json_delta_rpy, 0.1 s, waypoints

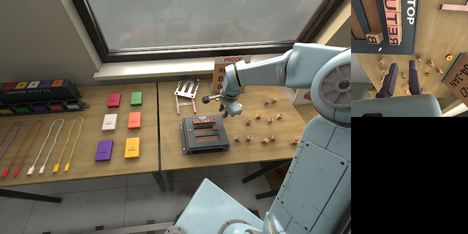R 436 310 115, 1 1 -100, 51 86 1, 25. Base. Camera -4 229 628, 45 35 -82, 62 -78 0

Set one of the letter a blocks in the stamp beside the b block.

{"arm": {"position": {"x": 78.1, "y": 12.0, "z": -4.5}, "rotation": {"roll": -0.3, "pitch": -0.2, "yaw": 17.4}}, "base": {"forward": -0.1, "left": 0.1, "turn_left": 0.0}}
